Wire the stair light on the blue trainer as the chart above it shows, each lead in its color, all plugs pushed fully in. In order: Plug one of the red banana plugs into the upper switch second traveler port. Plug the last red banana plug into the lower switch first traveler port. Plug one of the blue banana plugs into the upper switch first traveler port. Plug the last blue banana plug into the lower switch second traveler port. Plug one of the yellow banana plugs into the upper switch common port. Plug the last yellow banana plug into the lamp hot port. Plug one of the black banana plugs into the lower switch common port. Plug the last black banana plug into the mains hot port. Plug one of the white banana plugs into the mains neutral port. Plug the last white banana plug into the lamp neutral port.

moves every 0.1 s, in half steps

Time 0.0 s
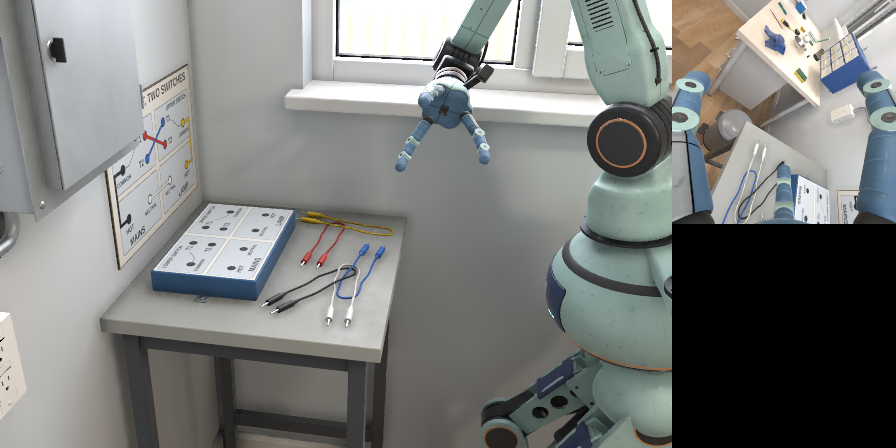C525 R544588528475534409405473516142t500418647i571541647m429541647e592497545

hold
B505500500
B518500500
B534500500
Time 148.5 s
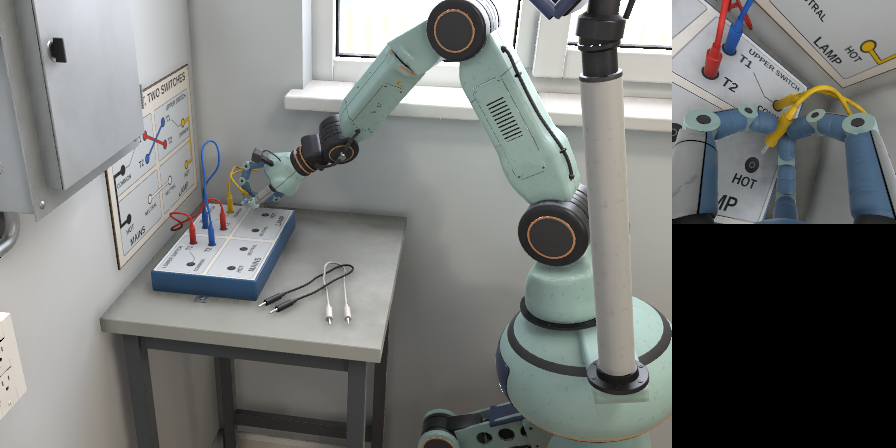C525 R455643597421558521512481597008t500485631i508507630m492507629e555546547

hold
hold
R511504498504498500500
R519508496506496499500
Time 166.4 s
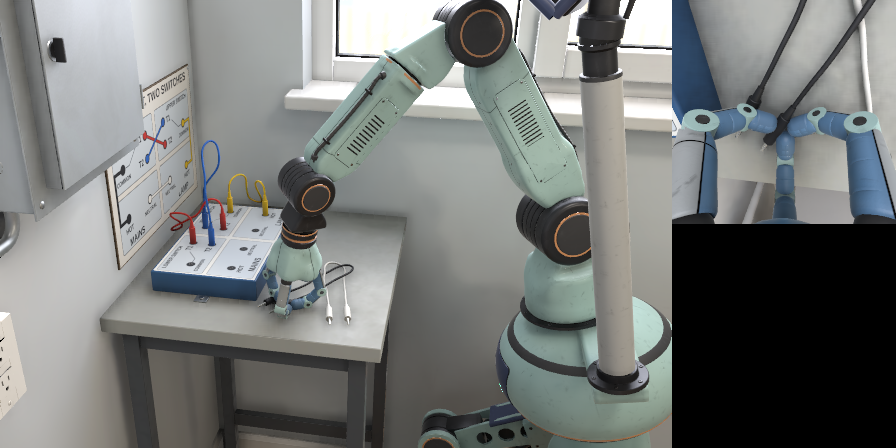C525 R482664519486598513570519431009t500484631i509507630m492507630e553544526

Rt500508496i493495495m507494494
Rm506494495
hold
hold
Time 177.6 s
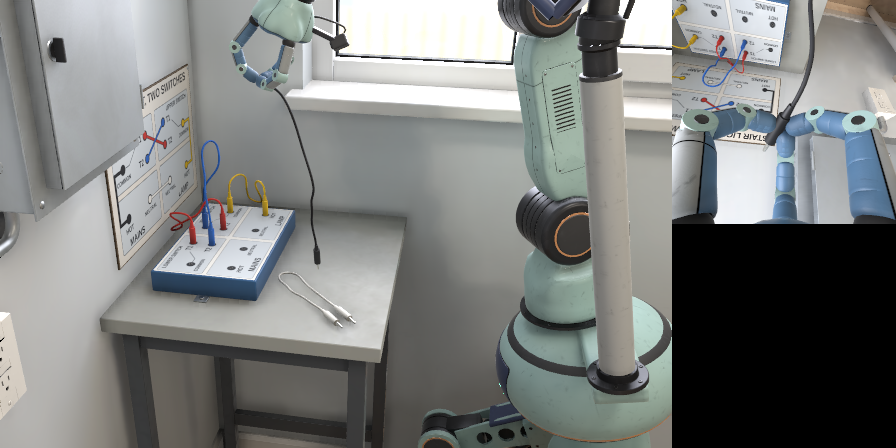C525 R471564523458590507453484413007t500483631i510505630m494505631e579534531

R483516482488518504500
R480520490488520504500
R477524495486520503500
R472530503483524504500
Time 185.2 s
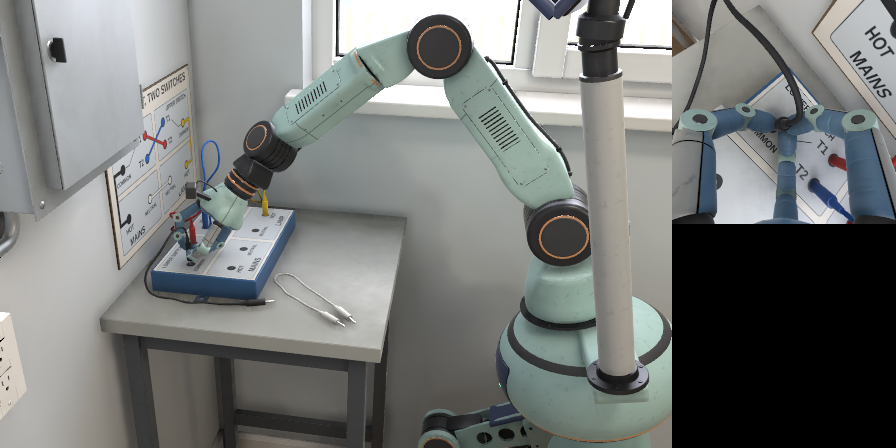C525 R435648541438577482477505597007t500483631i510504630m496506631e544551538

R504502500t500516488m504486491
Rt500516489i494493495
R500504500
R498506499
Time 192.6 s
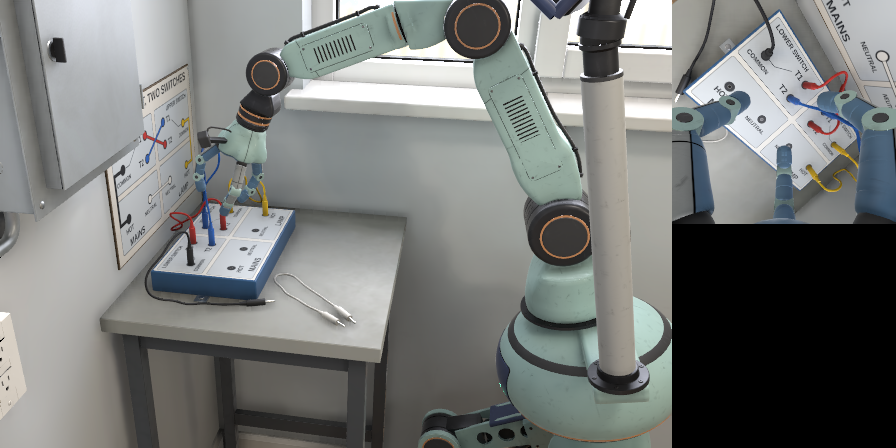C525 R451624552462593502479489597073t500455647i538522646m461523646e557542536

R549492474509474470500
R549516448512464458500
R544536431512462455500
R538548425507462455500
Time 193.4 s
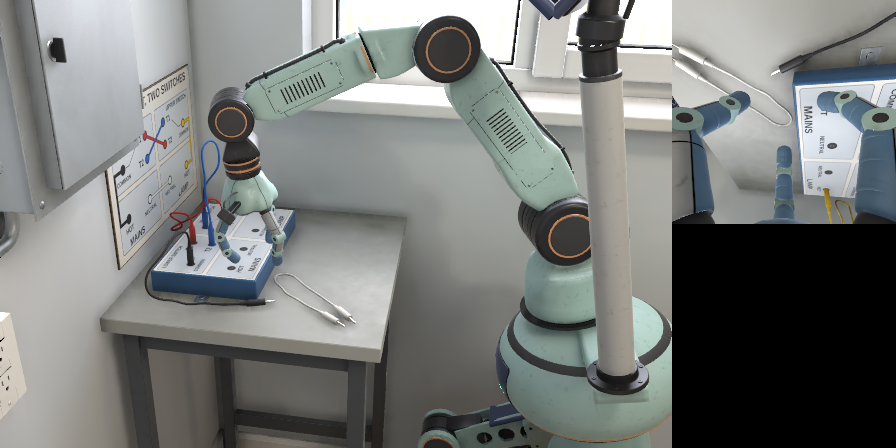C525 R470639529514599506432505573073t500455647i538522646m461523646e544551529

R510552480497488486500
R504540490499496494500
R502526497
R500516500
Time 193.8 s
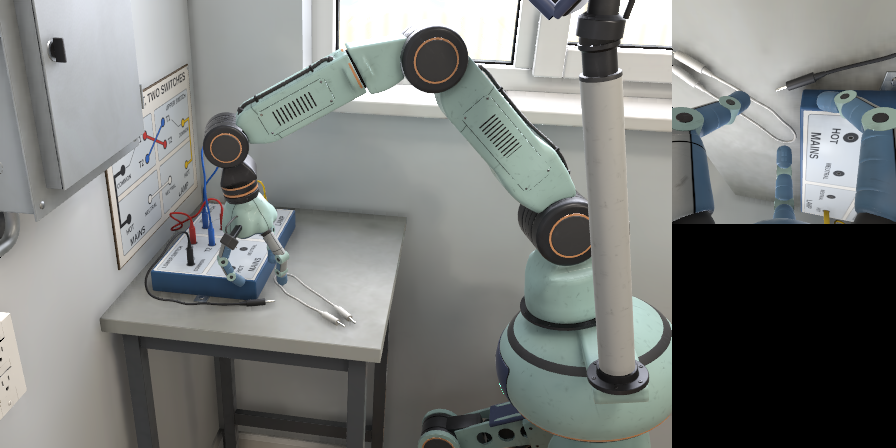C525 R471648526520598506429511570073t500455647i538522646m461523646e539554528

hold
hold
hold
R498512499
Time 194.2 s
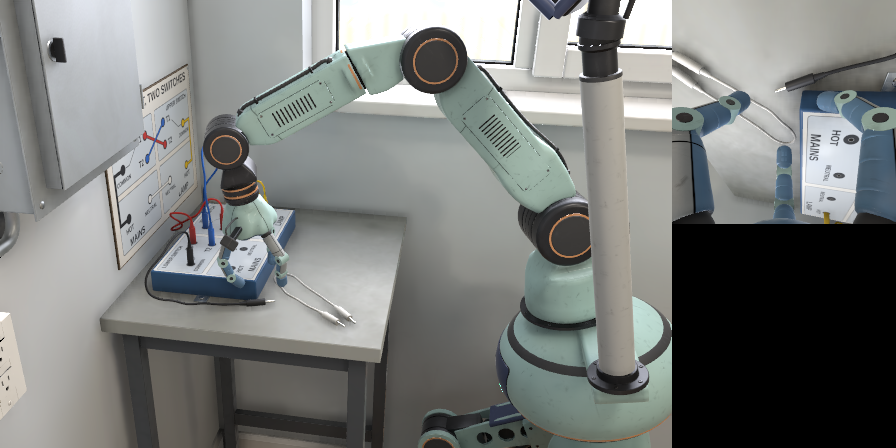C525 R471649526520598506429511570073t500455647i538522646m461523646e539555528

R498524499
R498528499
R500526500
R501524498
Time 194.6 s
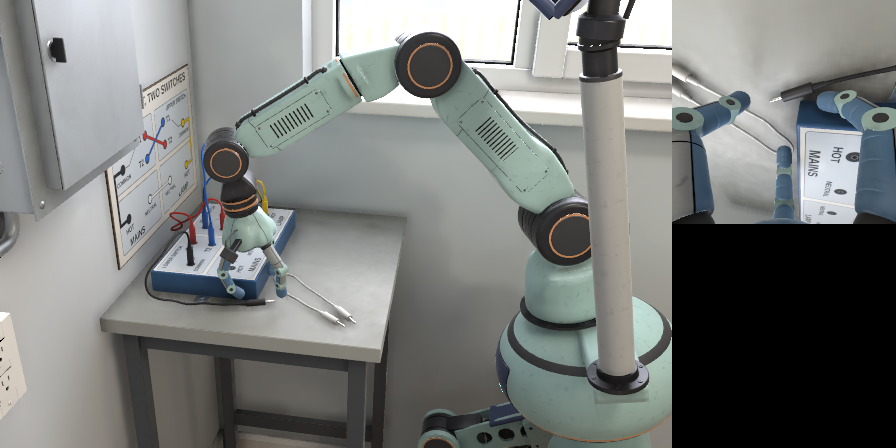C525 R471655526520598506429511570073t500455647i538522646m461523646e537556528

R499520497
R502512494
R502506489
R504500479
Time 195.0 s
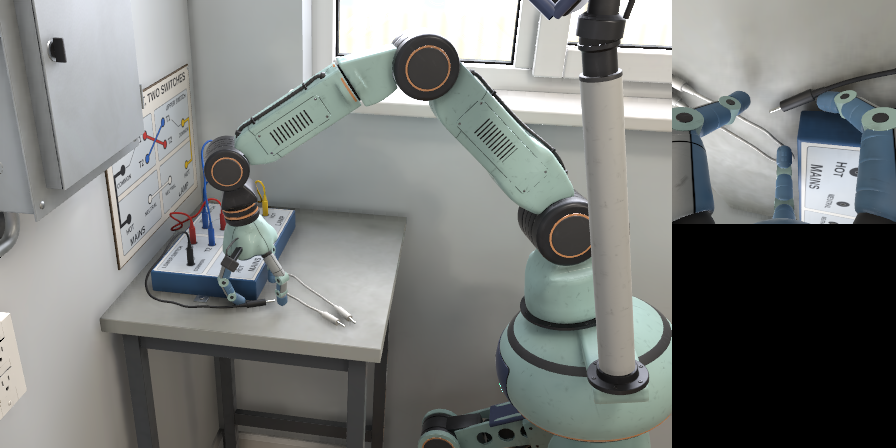C525 R471657524520598506429511570073t500455647i538522646m461523646e536557527

R506500468
R506500464
R505498465t500505495i494497493m506496493
R504488483t500510491i489494486m511493486
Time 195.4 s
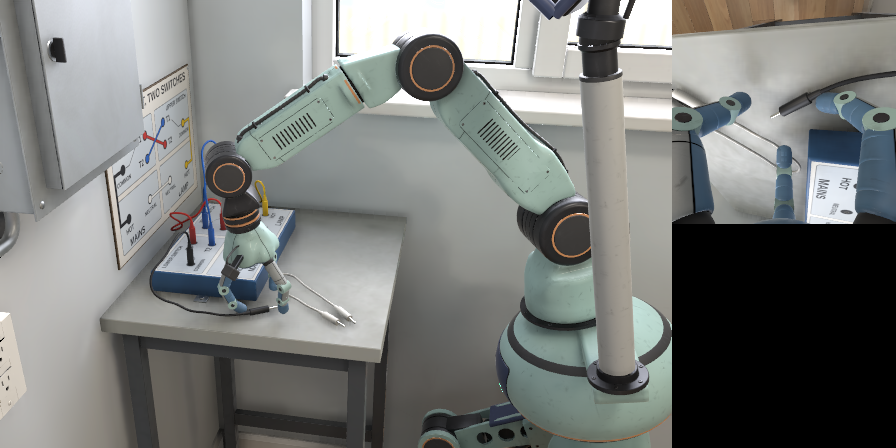C525 R473657517520598506429510570066t500458645i535520643m465520643e536557524

R501476498t500512487i489494488m511494488
R498460503498500506500t500511490i491494492m509495492
R497452501497500512500t500508494i491495498m509495498
R497466498495500518500t500505498i494497499m508495499
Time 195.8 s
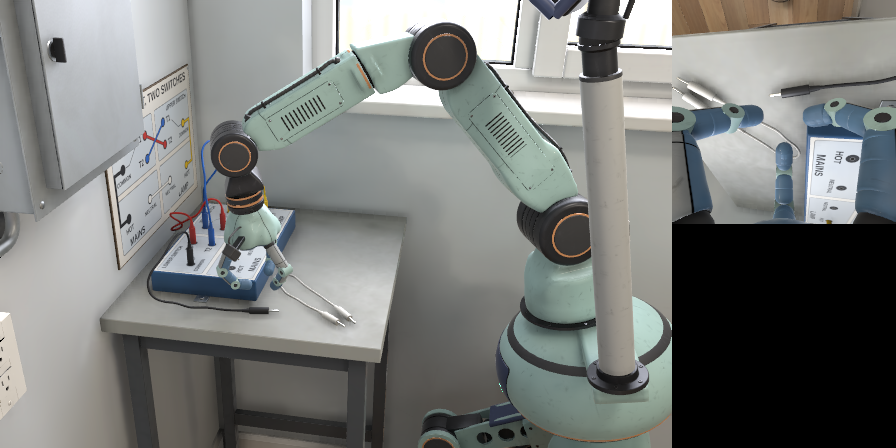C525 R472648517514599504429507570038t500471633i523513633m477513633e541553525

R495488497494500520500t500503499i495497499m505497499
R497502498495500518500t500505500i497498500m503498500
R498508499497500512500t500506500
R500510500498500506500t500501499i494496498m506497498
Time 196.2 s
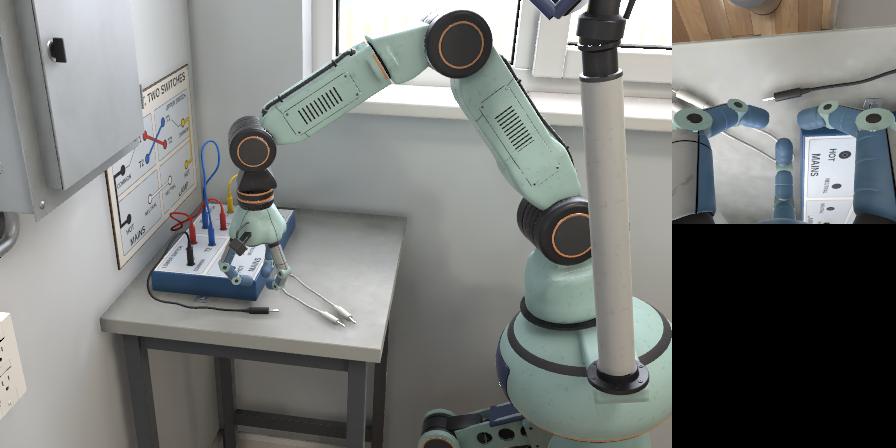C525 R471649516502600502428500570028t500477633i519511633m481511633e547548526

R499512502t500503500i499500500m501500500
Rt500503498i495497497m504497497
Rt500502501i502501501m498501501
Rt500501500
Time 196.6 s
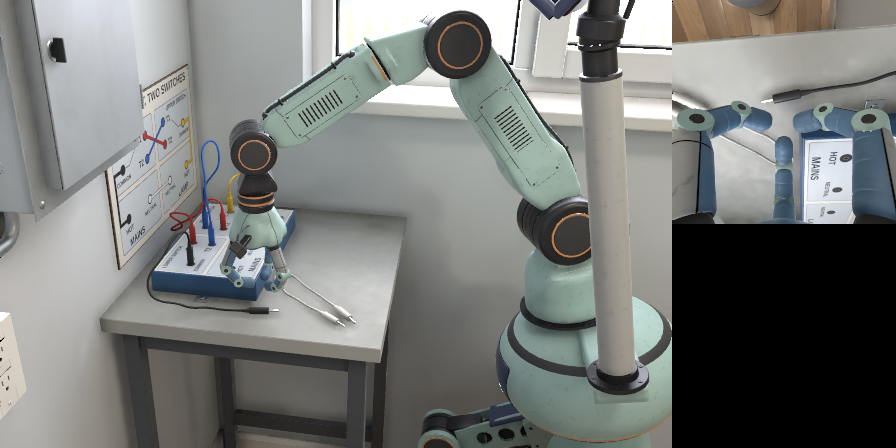C525 R471650516502600502428500570023t500479632i516509631m484509632e546549526

hold
hold
R498504499499510502500
R498508499499518502500
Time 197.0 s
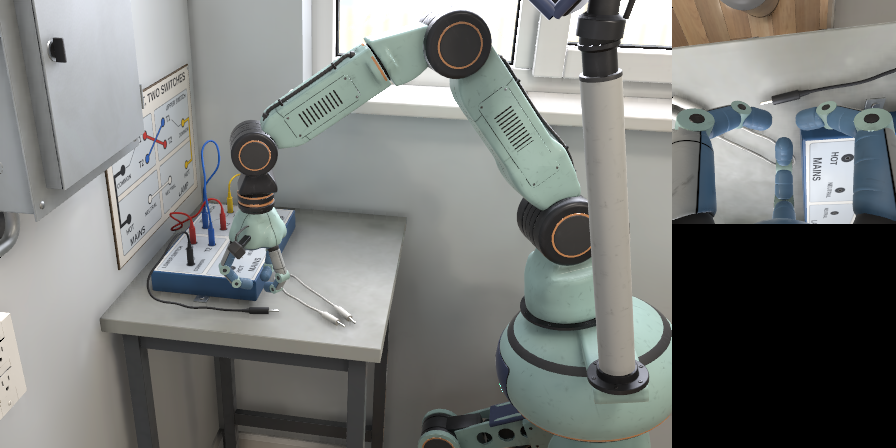C525 R471651516501600501432500573026t500479632i518510633m482510633e546549526

R498512499499522502500
R498512499499526502500
R497514498499530502500
R497514498499532502500
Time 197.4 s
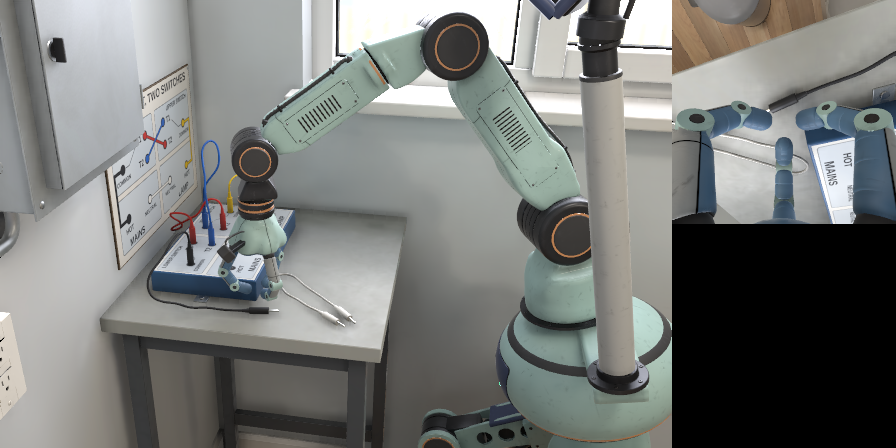C525 R470654516500600500448500586026t500479632i518510633m482511633e545549526

R497516501500534504500
R497516501500536504500
R498516499499534502500
R497516498499532502500
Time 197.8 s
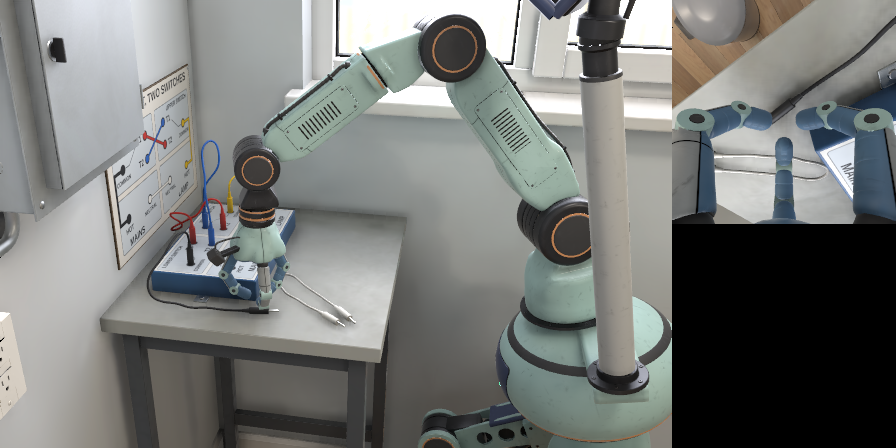C525 R469657516498600500472500596026t500479632i518510633m482511633e544550526

R497516498498530503500
R498516499498528503500
R498516499499524502500
R498514499500520500500
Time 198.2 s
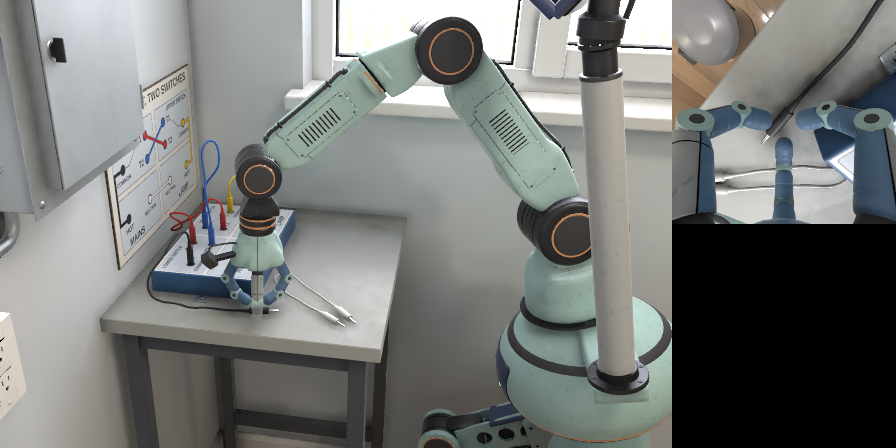C525 R469661515496600499492500600026t500479632i518510633m482511633e543551526

R498512499500512500500
R500512500
R500510500
R500508500
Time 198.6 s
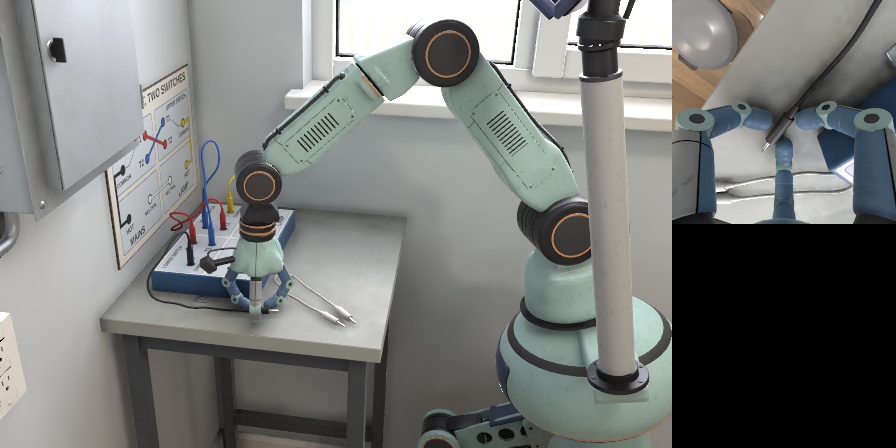C525 R469663515496600500496500600026t500479632i518510633m482511633e542552526

R500506500
Rt500505500i496498500m504497500
R500504500
R500506500i496498500m504498500
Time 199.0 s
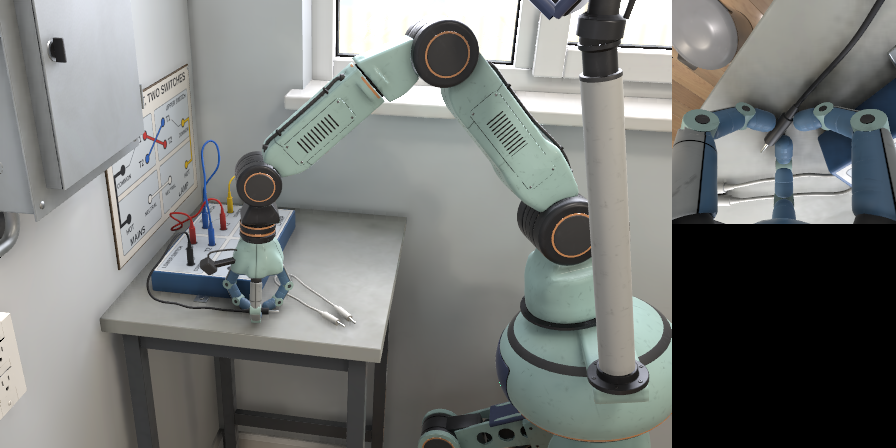C525 R469664515496600500496500600019t500483632i516509633m485508632e542552526

Rt500504500i495497500m504498501
Rt500500499i498499499m501500500
Rt500503497i495497496m504497497
R500506500t500506496i491494493m507495494
Rt500507496i491494493m508495494
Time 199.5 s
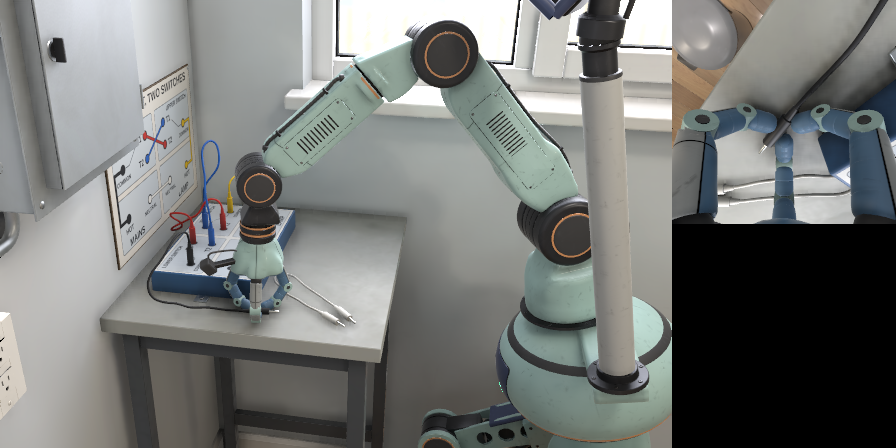C525 R469664515496600500496500600014t500484631i513508631m488507630e542552526

Rt500507497i492494495m507495496
Ri494495496m506495496
Rm505495497
Rt500507496m505495496
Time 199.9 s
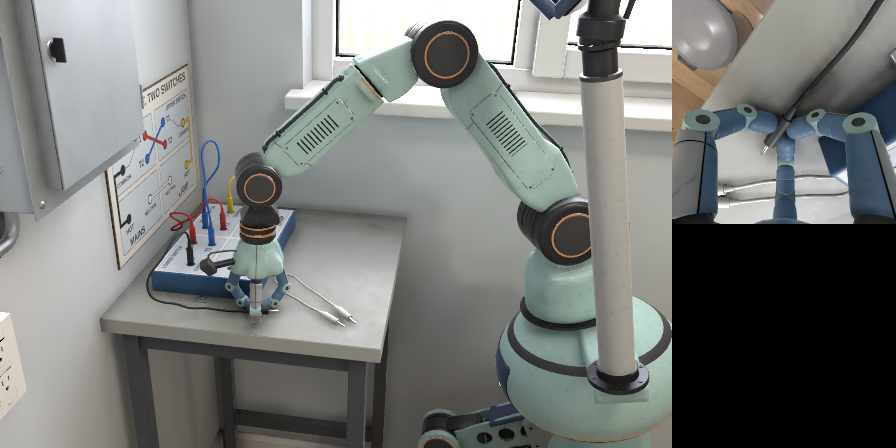C525 R469664515496600499496500600009t500484631i508507629m492507629e542552526

R499494502
R499486502
R500480500
R500474500501498503500
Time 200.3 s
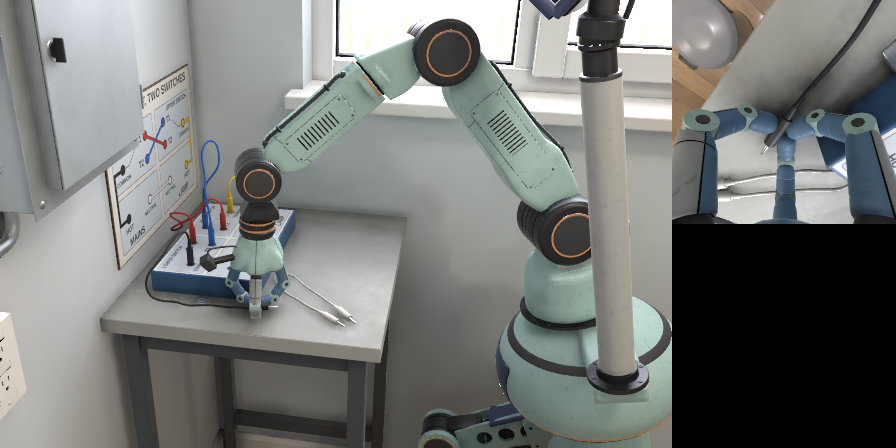C525 R469662515496600499496500600008t500484631i507507629m492507629e543551526

R496454502496494510500
R493436507492488516500
R485434516488480530500
R477444521484472540500
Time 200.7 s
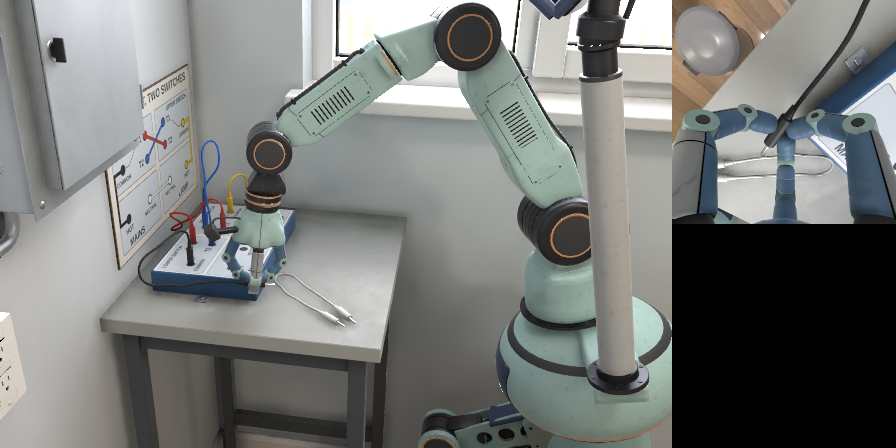C525 R466649517483598493486504599008t500484631i507507629m492507629e552545529

R474456522486472541500
R474468522491478537500
R478476519493482533500
R479478518493484529500
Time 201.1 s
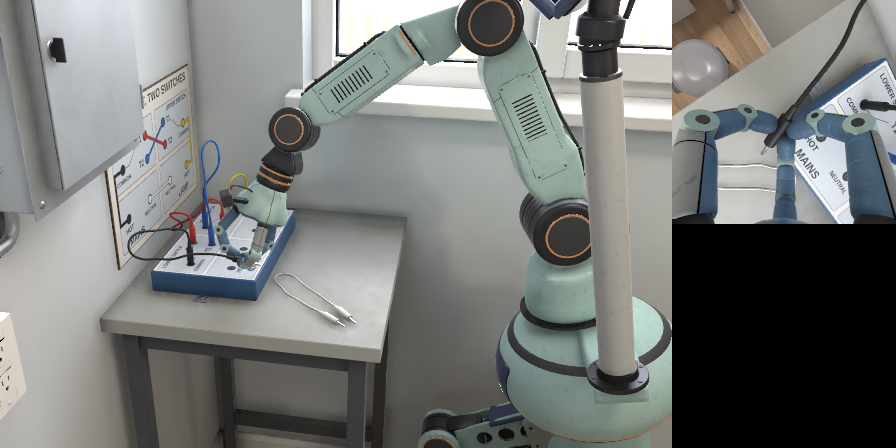C525 R460641521458589480467506594008t500484631i507507629m492507629e560541532

R482482517496486526500
R482486517498488525500
R484488514498488525500
R483488513498488522500
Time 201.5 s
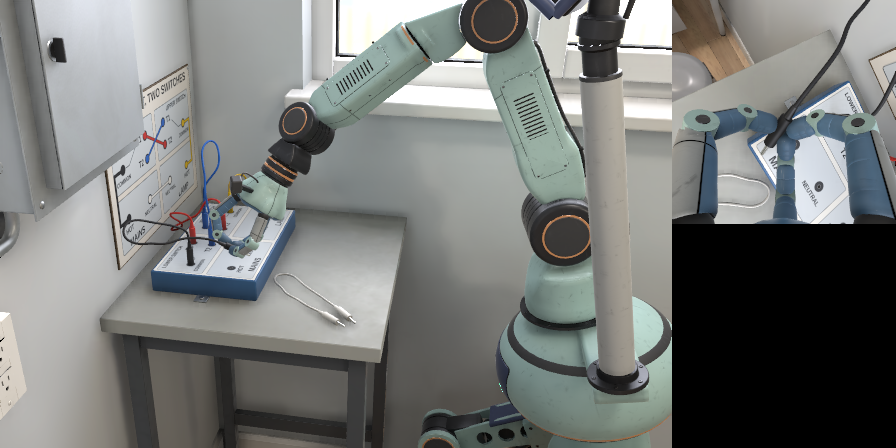C525 R456637524445579473457501590008t500484631i507507629m492507629e562540533

R484490514498490522500
R484490511498490522500
R485492512499490523500
R484496514498490525500
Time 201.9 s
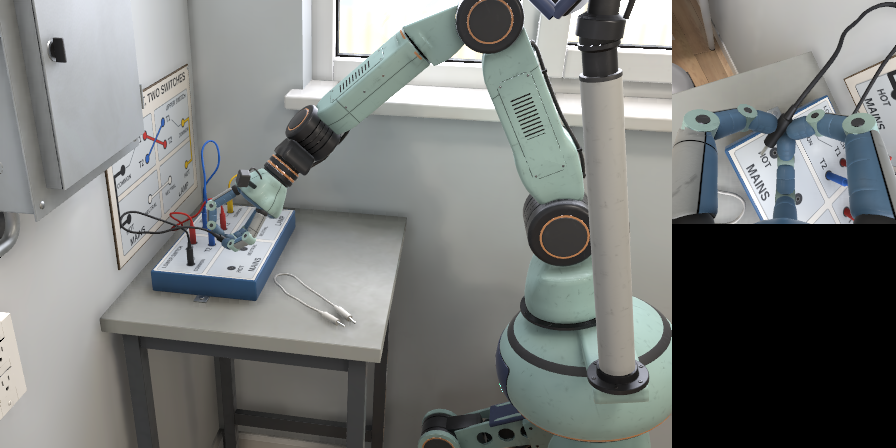C525 R452635527435568467450494587008t500484631i507507629m492507629e561540535

R483498513500490526500
R483502513501490529500
R488508511500492526500
R489514510500494522500
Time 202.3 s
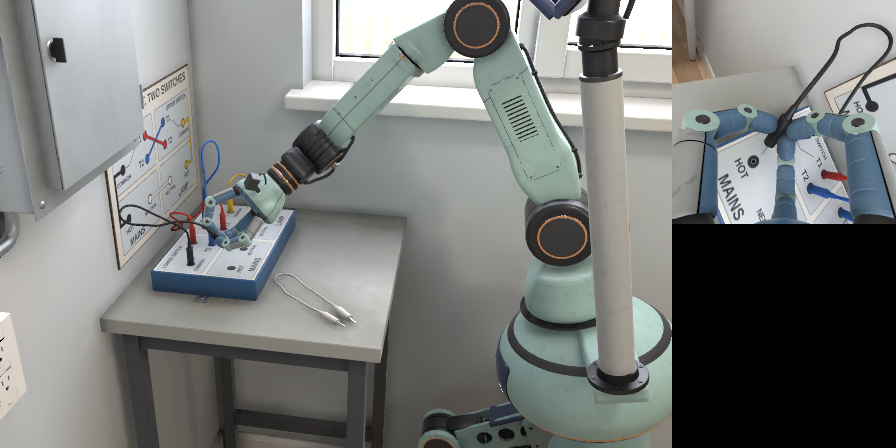C525 R448635529425554462446484583008t500484631i507507629m492507629e557542537

R491524506500496514500
R495530504500498507500
R499526502
R500516500
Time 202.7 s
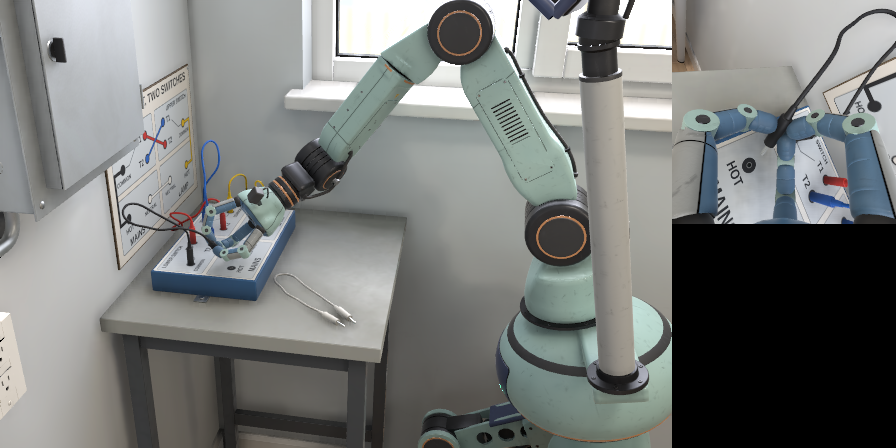C525 R447640530422549461446480582008t500484631i507507629m492507629e552546539

R500508500
hold
hold
hold
R508508503501498503500
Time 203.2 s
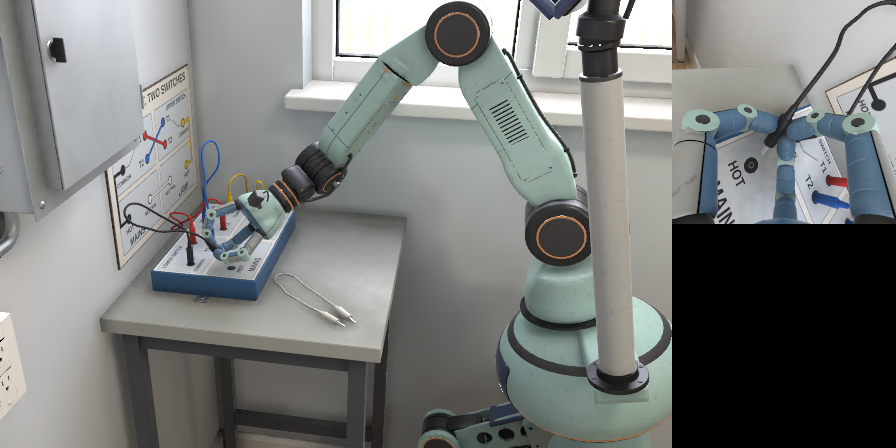C525 R447641530422549461446480582008t500484631i507507629m492507629e551546539

R515514507501498506500
R512514508502500504500
R505510503
R503512499
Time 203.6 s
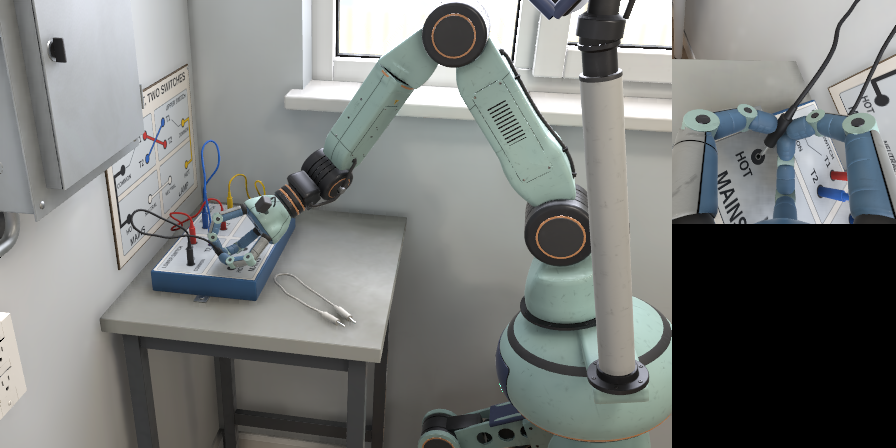C525 R449644532421547461446478581008t500484631i507507629m492507629e550547540

R503512499
R502510501
R501508503
R504504505498502492500
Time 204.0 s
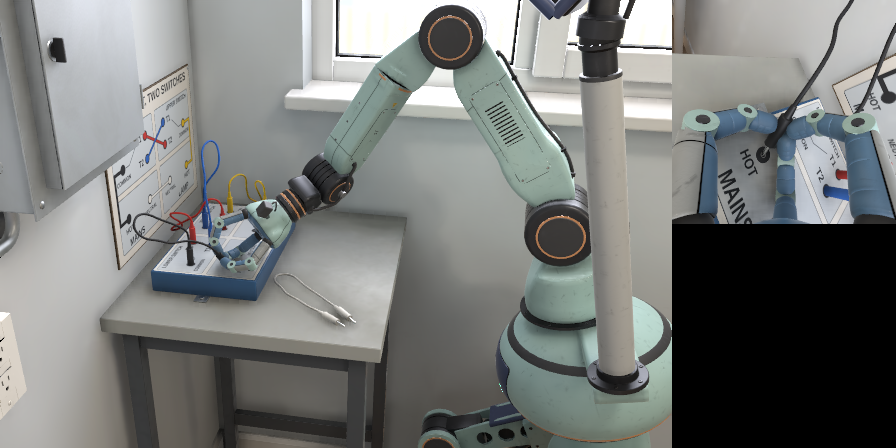C525 R450646532421547461446478581008t500484631i507507629m492507629e549548540

R506500509497506486500
R510498514497508482500
R513500517497510479500t500509496i494494496m506494496
R511500516495510478500
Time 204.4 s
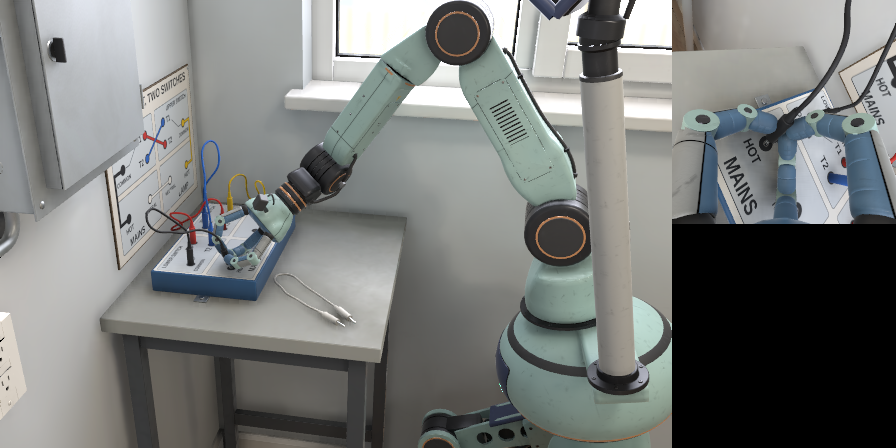C525 R452646534426556464448487585007t500484631i507507629m494508629e552545540

R508502514497510479500
R504504509498508480500
R502508504497508482500
R501510503497506486500
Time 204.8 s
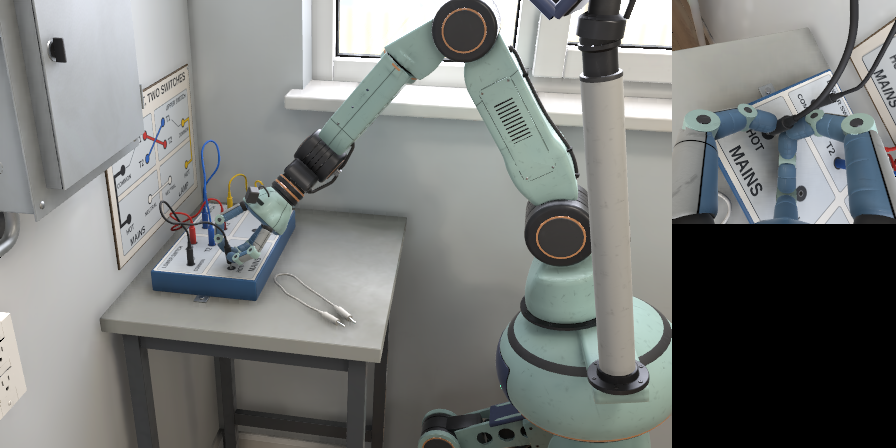C525 R453646536432565466453496588007t500484632i507507629m494508630e554544539

R501510503499504490500
R499510502
hold
hold
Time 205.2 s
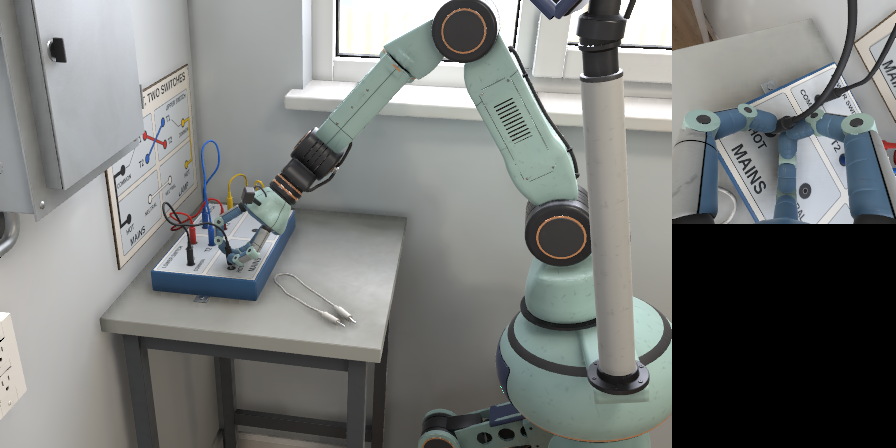C525 R453647536435568467455499589007t500484632i507507629m494507630e554545539

hold
hold
R500502500t500507495i496495496m503495496
R500500500t500503499i499498499m501498499
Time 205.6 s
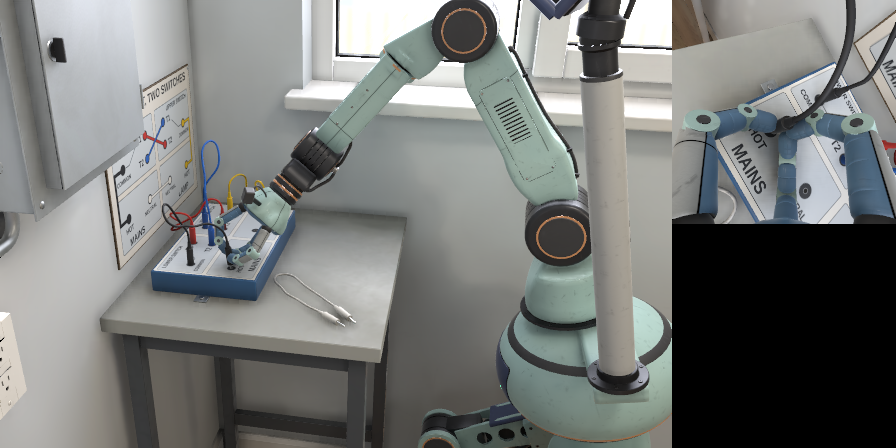C525 R453647536435568467455499589007t500484632i507507629m494508630e554544539

R500498500501500498500t500499500i501500500m499501500
R500496500502500494500t500497500i503502500m497502500
R499488497507498485500t500495500i505502500m496503500
R499480497512498477500t500493499i510504501m491503501
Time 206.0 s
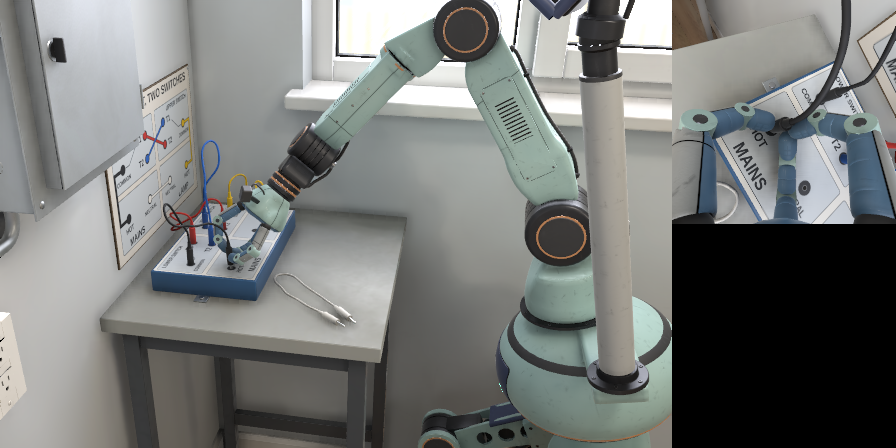C525 R453646536439573469454500589013t500481632i509509629m492509630e555544538

R500482500515500469500t500496500i509503502m491502502
R500490500516500467500t500499500i507502502
R497496501517500466500t500502500i503500502m496500501
R498496499517500466500
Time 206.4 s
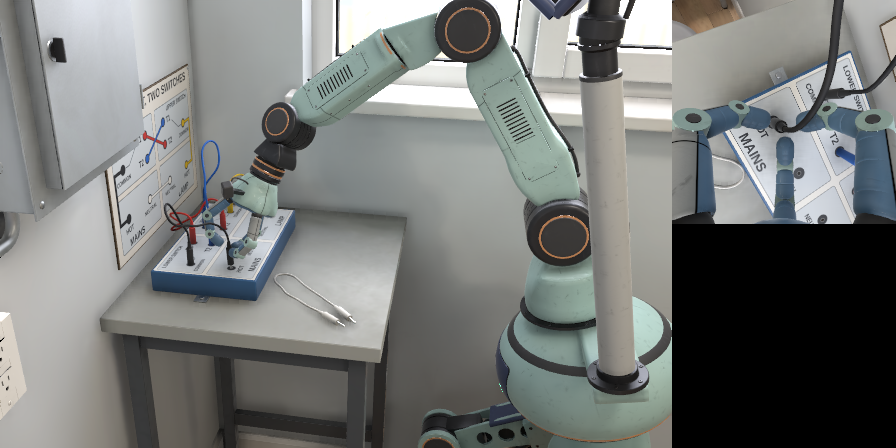C525 R454644536458588478454500589026t500478632i518511632m483511632e553545536

R500496500519500467500t500501500m498500501
R500496500519500467500
R499498497517500466500
R499498497516500467500
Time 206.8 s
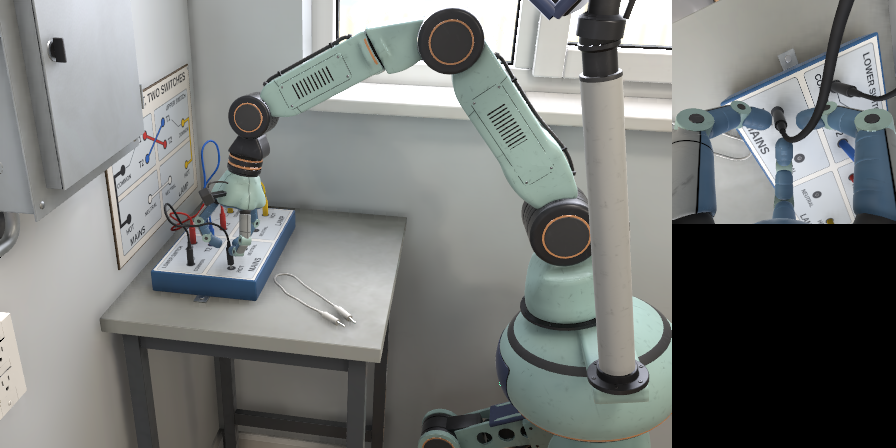C525 R455643537482598491454500589026t500479632i518511632m482511633e546549535

R500498500510502480500
hold
hold
hold
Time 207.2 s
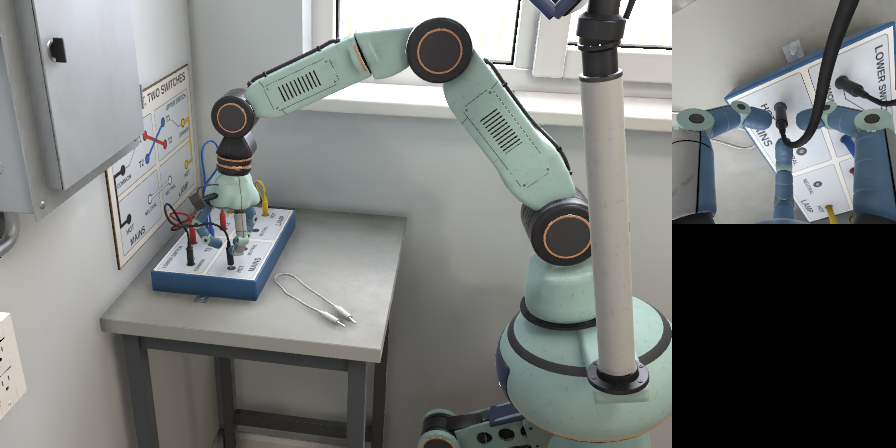C525 R455643537491599495455500589026t500479632i518511632m482511633e542552534

hold
hold
R499500497t500505500i496497500m504497500
R498500496500498500500
Rm504497500
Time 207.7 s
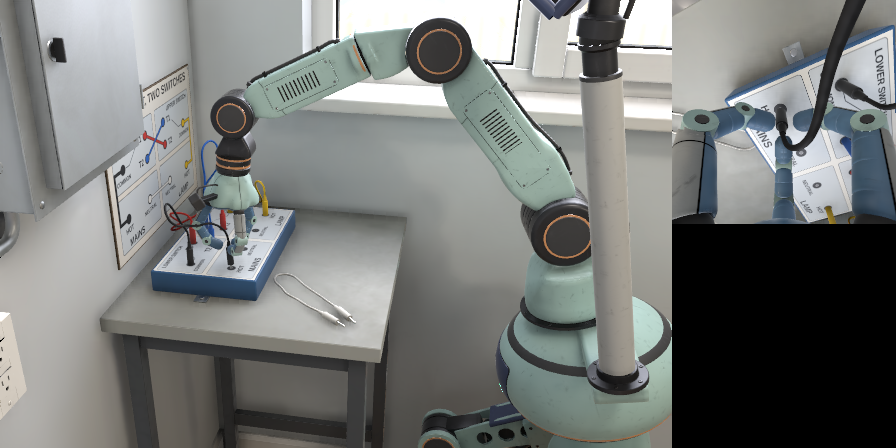C525 R455643536491599495454500589019t500483632i515509632m485509633e542552534

Rt500504500i496498500m505498500
Ri496498500m505498500
Rt500504500i496498500m505498500
Rt500504500i496498500m505497500
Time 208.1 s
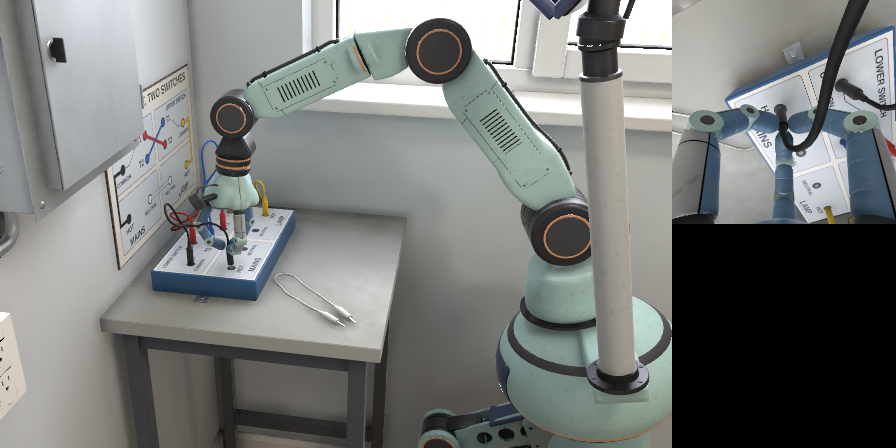C525 R455643536491599495454500589009t500487632i511506632m490506633e542552534

Rt500504500i496498500m504497500
Rt500499500i496498500m500499499
Rt500502498i497498497m504497496
R500504500t500504497i496497496m506496495
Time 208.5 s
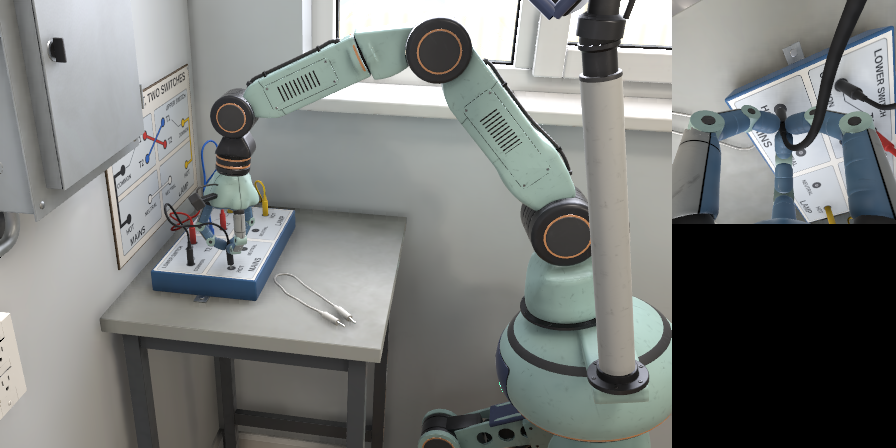C525 R455643536491599495454500589007t500487632i509505632m490505633e542552534

R502506501
R502512501m505497497
R500516500i495498497m506496496
R500520500t500505498i494497497
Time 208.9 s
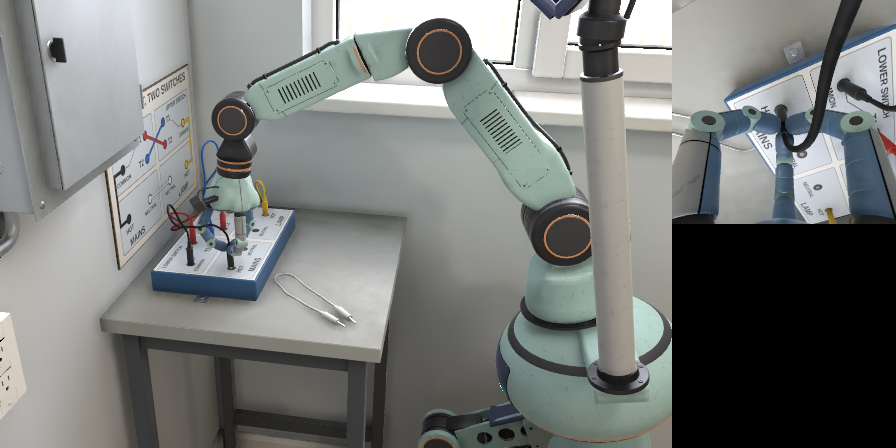C525 R455644537490599495454500589006t500488632i509505632m491506632e542552534

R500524500i494497496m507495495
R500526500t500506498i493496496m508494495
R500522500t500506497i492496495
R500520500i492495495m510494494
Rt500507496i491495494m510493493
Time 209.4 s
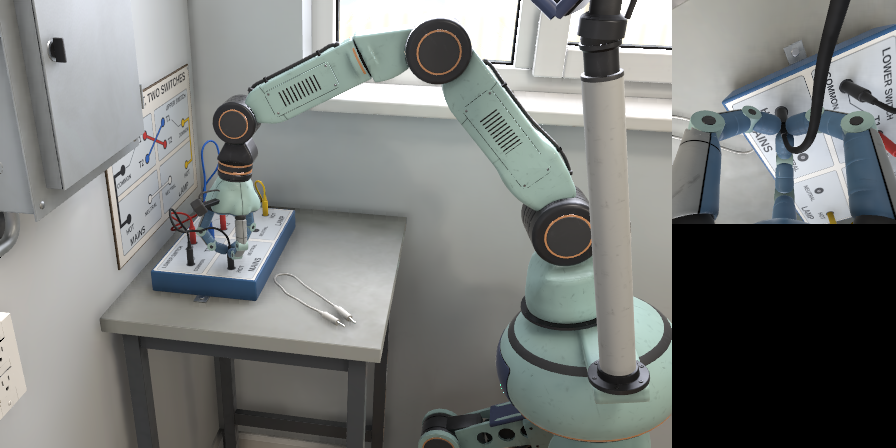C525 R455646537490599495454500589007t500488631i509505631m491506632e542552534

hold
Rt500508496i489494493m512493492
hold
R500510500t500509495i488493492m513492491
R500502500
R500498500t500510494i487492490m514491489
R500498500t500508495i490494492m511493491
